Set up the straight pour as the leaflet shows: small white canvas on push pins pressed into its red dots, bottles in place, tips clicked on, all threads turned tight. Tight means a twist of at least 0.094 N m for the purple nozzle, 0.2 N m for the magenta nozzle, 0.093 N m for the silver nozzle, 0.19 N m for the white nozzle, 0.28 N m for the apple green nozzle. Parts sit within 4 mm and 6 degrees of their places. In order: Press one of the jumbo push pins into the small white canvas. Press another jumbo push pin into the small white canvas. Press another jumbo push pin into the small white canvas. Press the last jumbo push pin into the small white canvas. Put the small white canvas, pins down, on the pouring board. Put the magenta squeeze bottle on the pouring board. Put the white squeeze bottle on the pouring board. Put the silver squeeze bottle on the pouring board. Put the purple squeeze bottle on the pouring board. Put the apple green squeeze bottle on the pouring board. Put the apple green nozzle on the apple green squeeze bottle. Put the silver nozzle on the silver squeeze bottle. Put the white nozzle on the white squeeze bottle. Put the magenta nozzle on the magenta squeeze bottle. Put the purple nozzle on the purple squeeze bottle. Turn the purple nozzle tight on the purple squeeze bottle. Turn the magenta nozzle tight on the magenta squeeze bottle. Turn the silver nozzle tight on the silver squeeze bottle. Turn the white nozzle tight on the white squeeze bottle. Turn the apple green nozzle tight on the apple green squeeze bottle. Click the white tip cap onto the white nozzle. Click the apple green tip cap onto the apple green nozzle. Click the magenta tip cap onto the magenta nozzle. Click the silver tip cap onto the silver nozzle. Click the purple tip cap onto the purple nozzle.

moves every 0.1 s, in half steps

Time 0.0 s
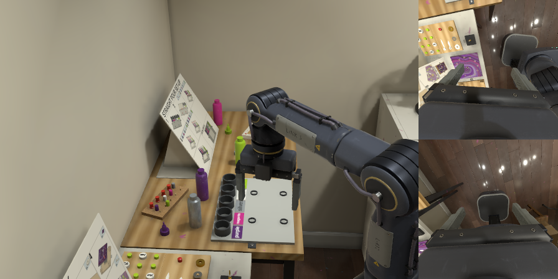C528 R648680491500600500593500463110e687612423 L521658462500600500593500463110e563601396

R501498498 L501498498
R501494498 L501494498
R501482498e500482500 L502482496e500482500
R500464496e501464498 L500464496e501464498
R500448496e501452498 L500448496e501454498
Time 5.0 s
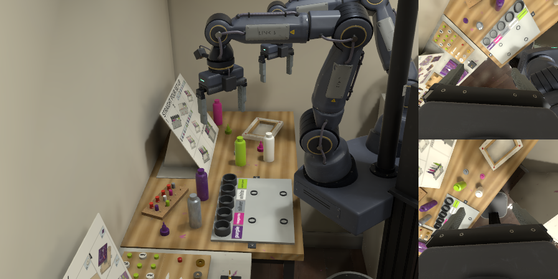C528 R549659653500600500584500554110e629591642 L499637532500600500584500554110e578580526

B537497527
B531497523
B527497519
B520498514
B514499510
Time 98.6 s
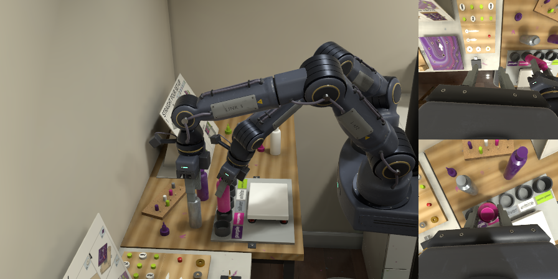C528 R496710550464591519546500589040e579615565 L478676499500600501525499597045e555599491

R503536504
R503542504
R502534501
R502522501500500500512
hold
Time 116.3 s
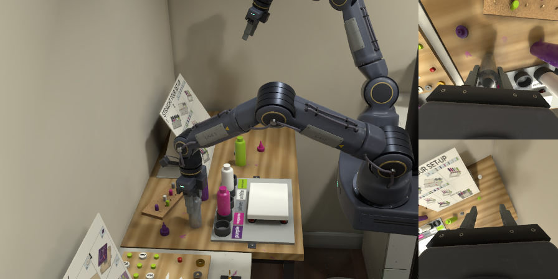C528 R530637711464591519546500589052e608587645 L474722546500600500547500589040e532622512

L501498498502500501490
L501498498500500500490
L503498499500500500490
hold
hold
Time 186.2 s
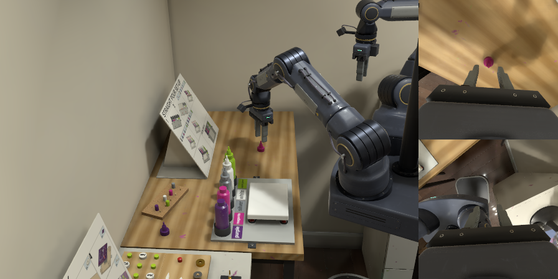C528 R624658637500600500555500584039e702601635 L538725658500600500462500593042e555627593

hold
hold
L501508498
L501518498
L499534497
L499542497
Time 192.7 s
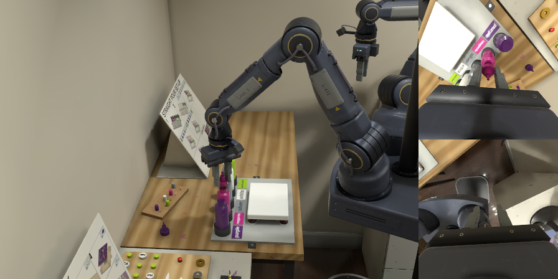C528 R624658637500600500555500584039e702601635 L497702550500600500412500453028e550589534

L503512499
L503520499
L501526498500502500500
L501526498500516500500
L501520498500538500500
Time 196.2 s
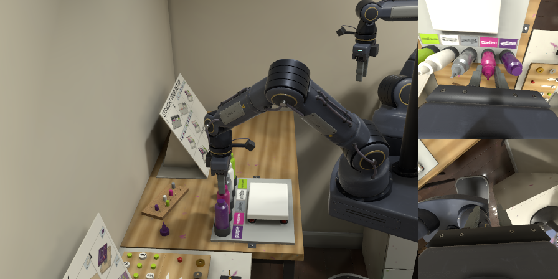C528 R624658637500600500555500584039e702601635 L497708550500600500482500402028e537604500

hold
L503500499500500500500
hold
hold
hold
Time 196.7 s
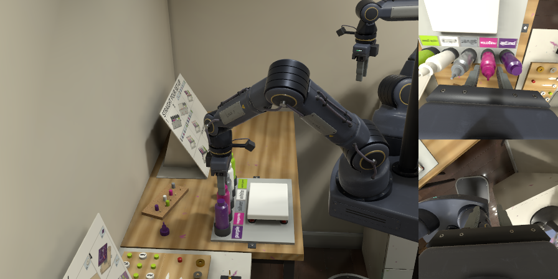C528 R624658637500600500555500584039e702601635 L497708550500600500481500402039e537604500

L502490501
L500478500500496500500
L496462498500484500500
L488452496500468500503
L472454492500444500500
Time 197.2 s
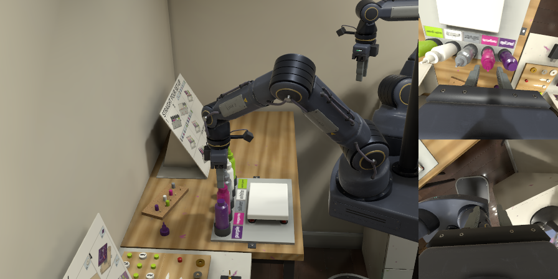C528 R624658637500600500555500584039e702601635 L496702549500600500492500400039e540601501

L455466487500422500500
L440482484500408500500
L430494483499400502500
L426500481499398502500
L424500480500396500500
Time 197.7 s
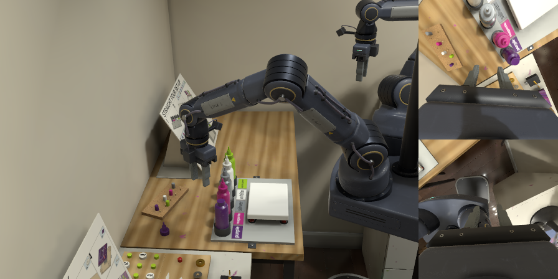C528 R624658637500600500555500584039e702601635 L478697545500600500573500432042e536602505

L427506479500396500500
L430518483499398502500
L431540481497396501500e456546524
L432560482498394499500
L437578482500398500500
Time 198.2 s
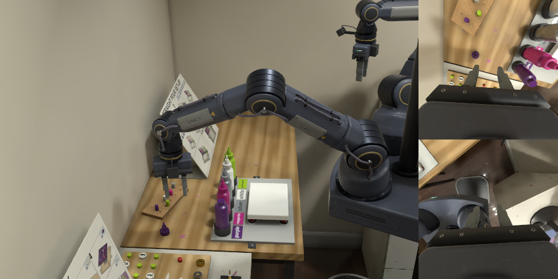C528 R624658637500600500555500584039e702601635 L460707540501600500598499518042e525613511

L440584484499402502500
L454578489499420502500
L466568491499440502500
L480548494499464502500
L493526496499484502500
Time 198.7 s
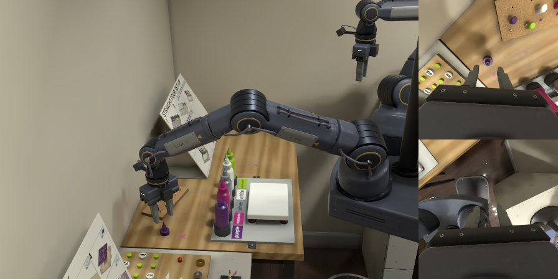C528 R624658637500600500555500584039e702601635 L450724538501600500574499567042e516628517

L498510499
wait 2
L503498499
hold
L503506499502500501500
L503518499
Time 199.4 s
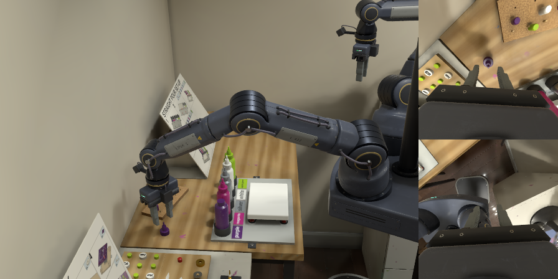C528 R624658637500600500555500584039e702601635 L450725538500600500574500567042e515629517

L503532499
L502542501
L502542501
L500534500
L501522498501500503500
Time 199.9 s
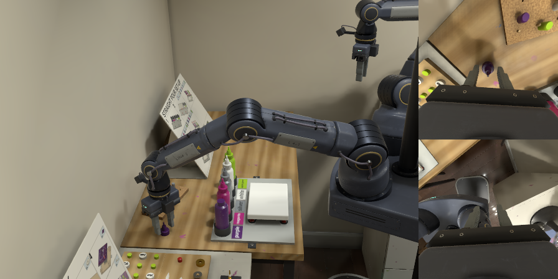C528 R624658637500600500555500584039e702601635 L450735538500600500574500567042e513635518

L501514498
L503506499
hold
hold
L502498501500500500460
L502498501500500500460
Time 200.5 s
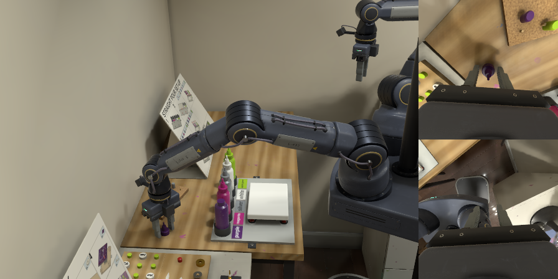C528 R624658637500600500555500584039e702601635 L450737538499600500574500567042e513636518

L502498501500500500460
L503498499500500500460
hold
hold
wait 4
L500490500
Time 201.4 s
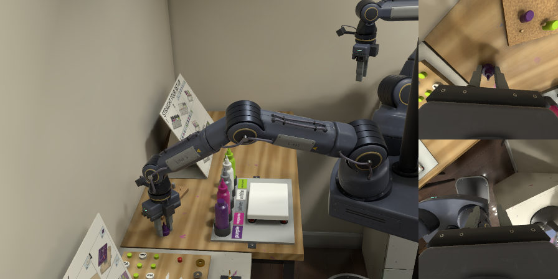C528 R624658637500600500555500584039e702601635 L450737538500600500574500567028e513636518

L503480499500498500500
L510462498500484500500
L519448499500464500500
L531436496500438500500
L543434496500416500500
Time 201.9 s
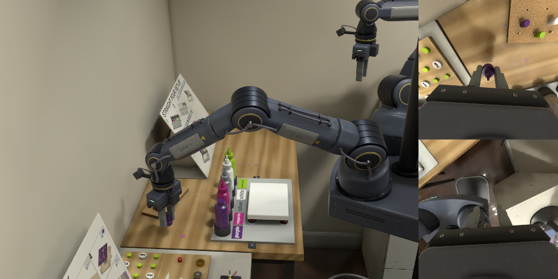C528 R624658637500600500555500584039e702601635 L454726537499600500549500587028e516626518

L548432494500400500500
L551436493501394498500
L556438493501388498500
L557446494498388499500e547436509
L557456494498388499500
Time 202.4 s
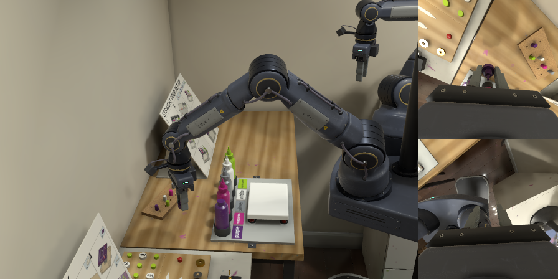C528 R624658637500600500555500584039e702601635 L468711536499600499457500590028e528607520

L558466492500388500500
L561470492501386498500
L563472493501386498500
L563472493500386500500
L563472493500386500500
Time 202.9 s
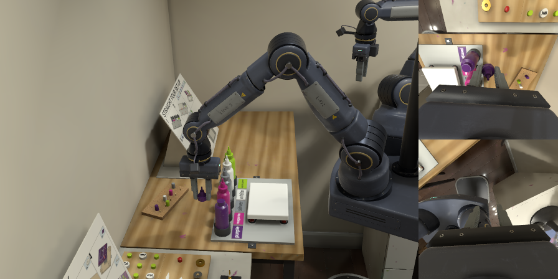C528 R624658637500600500555500584039e702601635 L483704535500600500401500512028e540595524

L561474492500390500500
L557478492498394499500
L547488493498412499500
L536498496500434500500
L520508497500464500500
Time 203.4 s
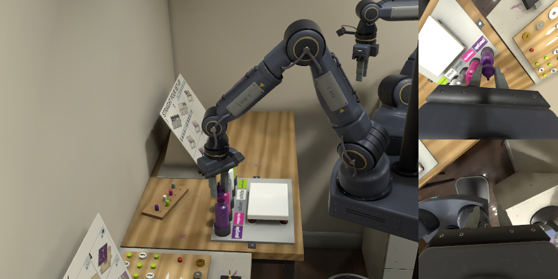C528 R624658637500600500555500584039e702601635 L495701533500600500420500440028e550588526

L510512498
hold
L500502500500500500500
hold
hold
L503506499
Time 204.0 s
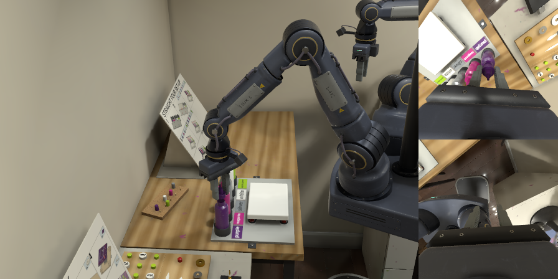C528 R624658637500600500555500584039e702601635 L495702533500600499422500437028e550588527

L503512499
L503522499
L501526498500502500500
L501526498500518500500
L503520499500538500500
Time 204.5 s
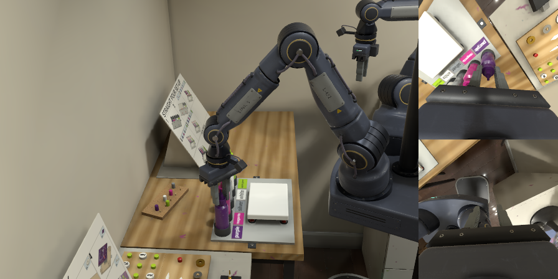C528 R624658637500600500555500584039e702601635 L495708533500600499419500441028e547590528

L503512499502566501500
L503512499500590500500
L501512498501606498500
L501512498501612498500
L503512499501612498500
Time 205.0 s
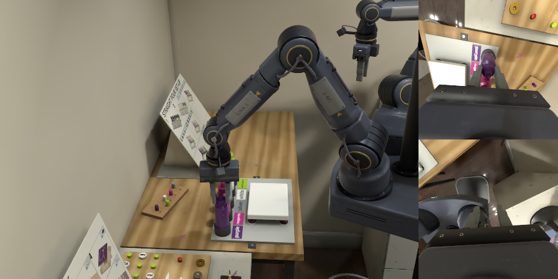C528 R624658637500600500555500584039e702601635 L495708533500600499400500505028e546591522

L503512499500610500500
L503512499500612500500
L503512499500614500500
L503512499501614498500e490512468
L501512498501612498500
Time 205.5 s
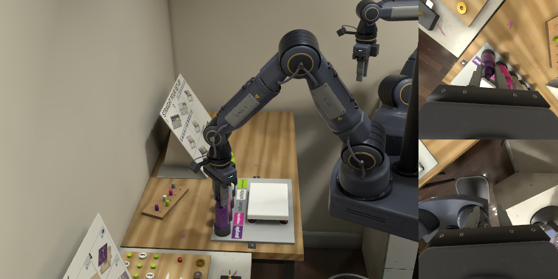C528 R624658637500600500555500584039e702601635 L495708533499600500457500590028e545592515

L503512499500612500500
L503512499500612500500
L503512499500610500500
L501512498501612498500
L503512499500614500500
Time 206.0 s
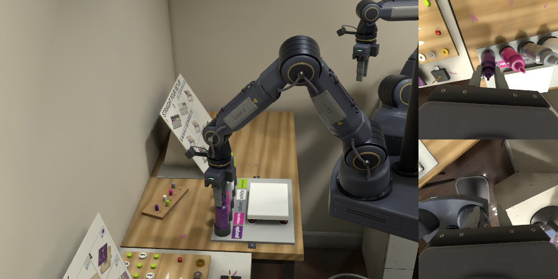C528 R624658637500600500555500584039e702601635 L495708533499600501551500586028e545594509

L503512499500612500500
L503512499500612500500
L501512498500610500500
L503512499500610500500
L503512499500612500500
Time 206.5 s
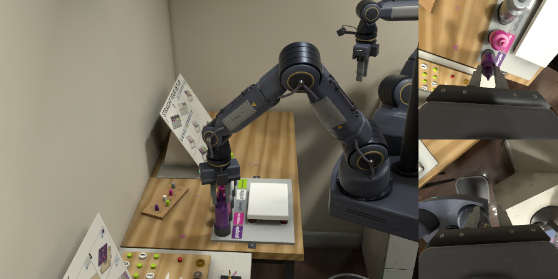C528 R624658637500600500555500584039e702601635 L495708534500600501600500506028e544596504

L503512499500612500500
L501512498500614500500
L501510498500614500500
L501510498500610500500
L503506499500610500500e493516474
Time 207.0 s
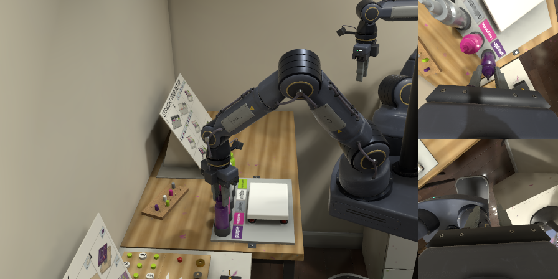C528 R624658637500600500555500584039e702601635 L495708534500600500560500420028e543598499

L503504499500606500500
L501500498500584500500
L501500498500558500511
L501500498500532500500
hold
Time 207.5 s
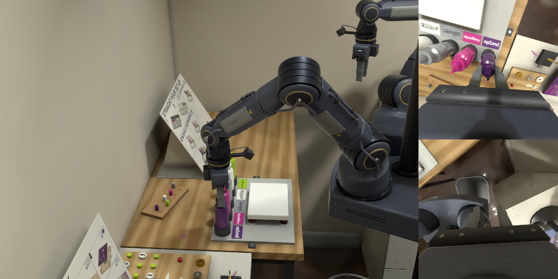C528 R624658637500600500555500584039e702601635 L495708533501600500500500400028e542601495

hold
hold
hold
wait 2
L503490499
L503478499500496500500
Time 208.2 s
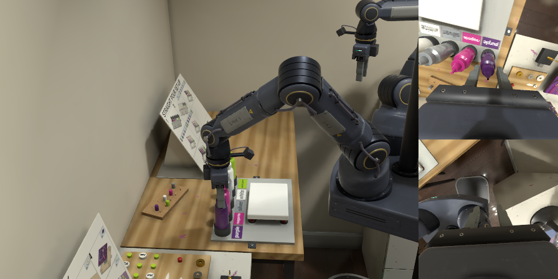C528 R624658637500600500555500584039e702601635 L495707533501600500499500400039e543601495

L502456501500488500500
L503438504500476500500
L505432512500460500500
L508440523500444500500
L514458537500432500500
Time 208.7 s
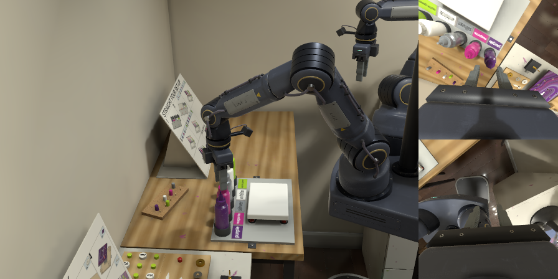C528 R624658637500600500555500584039e702601635 L496693537500600500532500405039e550594497

L518478551500426500500
L522492557500424500500
L523496560500422500500
L524498561500422500500
L524498562500420500500
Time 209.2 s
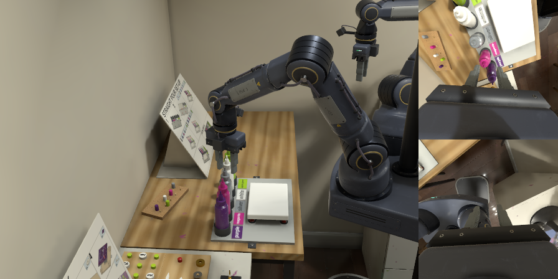C528 R624658637500600500555500584039e702601635 L501691552500600500584500446039e550592504

L523500560500422500500
L524498562500420500500
L524498562500420500500
L523498560500422500500
L523498560500422500500e487504534
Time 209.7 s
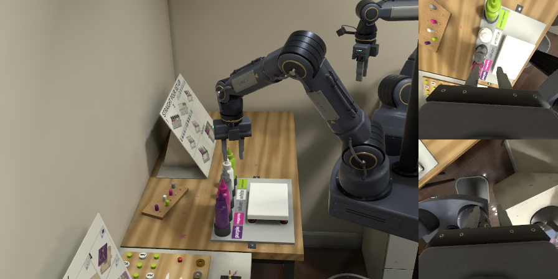C528 R624658637500600500555500584039e702601635 L507691568500600500599500514039e547592513

L523498560500422500500
L522498561500420500500
L524498561500422500500
L523498555500430500500
L519498549500436500500
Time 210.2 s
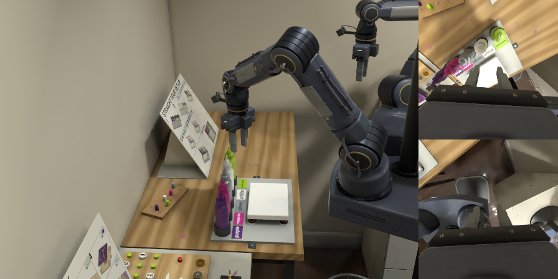C528 R624658637500600500555500584039e702601635 L512691583500600500569500572039e545592523

L513498534500454500500
L509500518500472500500
L503498506
hold
hold
hold
